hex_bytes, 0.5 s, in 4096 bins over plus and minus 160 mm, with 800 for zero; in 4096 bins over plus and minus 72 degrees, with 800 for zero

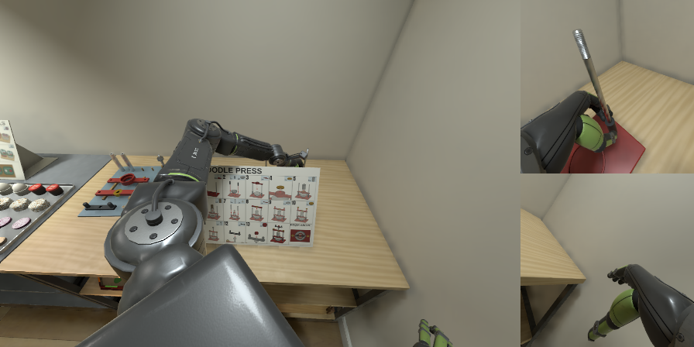R 355 573 27, 46 81 36, 64 -58 50, 96, tips 15 -12 123, 21 106 124, 4 106 125, -13 107 122, -28 104 102. L 190 571 590, 38 90 -19, -44 -1 -90, 27, tips 14 -27 124, 23 -70 126, 6 -69 125, -10 -42 57, -22 -42 52. Base. Head 51 43. Camera 645, 0 68 74, 100 0 0

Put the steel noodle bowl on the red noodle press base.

8008008008008008000008008008008008008008008008008008008008008008008D580B63F800800800AFD8008008008078107FF80D80D7FB80E81D83E7FF81182A800800800800800
